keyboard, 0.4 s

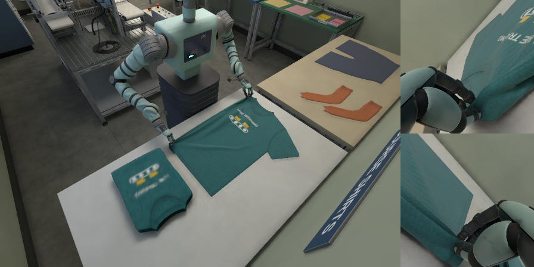R -160 888 643, 20 95 -24, 60 -31 -74, 1, tips 15 36 102, 18 50 105, 4 49 104. L 330 888 1038, 19 95 -24, -60 31 74, 0, tips 16 -36 103, 20 -49 105, 3 -47 104. Base. Camera 928, 0 78 62, 100 0 0

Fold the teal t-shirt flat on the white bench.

R> a9 f15 w12 k1 l1 x1 L> a10 f15 w11 k1 l1
